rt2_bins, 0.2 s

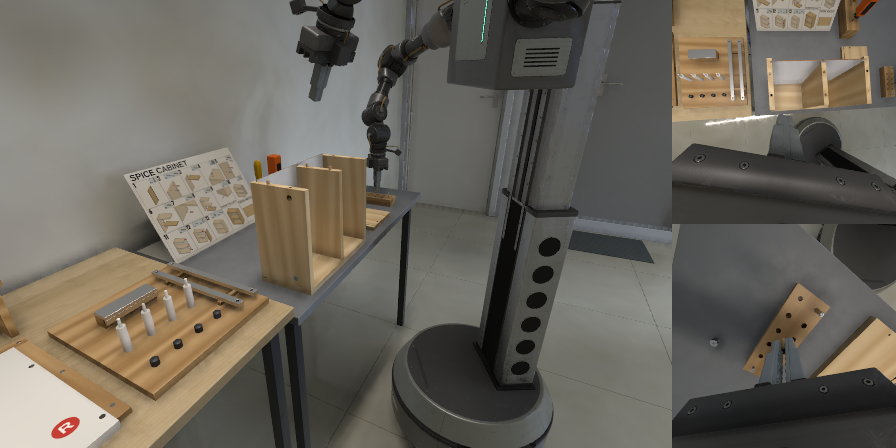R 302 -452 820, 1 0 -100, -29 96 0, 6. L 516 217 1229, 31 -30 -90, -71 -70 0, 0. Base. Camera 484 992 1279, 0 -92 -40, -100 1 -3

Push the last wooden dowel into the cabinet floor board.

0 143 155 149 128 127 145 255 128 128 128 128 128 128 255 128 128 128
